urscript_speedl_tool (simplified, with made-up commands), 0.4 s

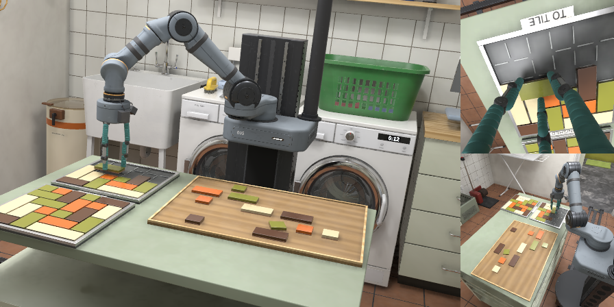R -326 531 1633, 0 100 0, 98 1 21, 58. Camera 573, 3 27 96, 100 -9 0

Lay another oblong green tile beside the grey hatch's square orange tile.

speedl(in_tool([0.002, 0.002, 0.024, -0.02, 0.01, 0.00]), a=5)
rq_move(158)
